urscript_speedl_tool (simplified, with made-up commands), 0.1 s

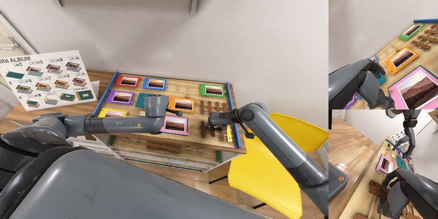R 249 593 275, 0 100 0, -95 0 31, 6, tips 17 29 108, 25 59 109, 6 44 64, -13 42 57. L -1 540 352, 0 100 0, -13 0 -99, 67, tips 17 -5 124, 27 -88 125, 6 -88 125, -16 -88 121. Base. Head 19 56. Camera 644, 0 83 56, 100 0 0

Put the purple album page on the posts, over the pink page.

right: speedl(in_tool([0.024, 0.179, -0.090, 0.00, 0.00, 0.00]), a=5)
right: rq_move(255)
right: set_thumb([0.000, 0.000, 0.000])
right: set_index([0.000, 0.000, 0.000])
right: set_middle([0.000, 0.010, -0.003])
right: set_ring([0.000, 0.000, 0.000])
left: speedl(in_tool([-0.212, -0.087, 0.000, 0.00, 0.00, 0.00]), a=5)
left: rq_move(75)
left: set_thumb([0.000, 0.000, 0.000])
left: set_index([0.000, 0.000, 0.000])
left: set_middle([0.000, 0.000, 0.000])
left: set_ring([0.000, 0.000, 0.000])
set_base([0.000, 0.000, 0.00])
set_head([0.00, 0.00])
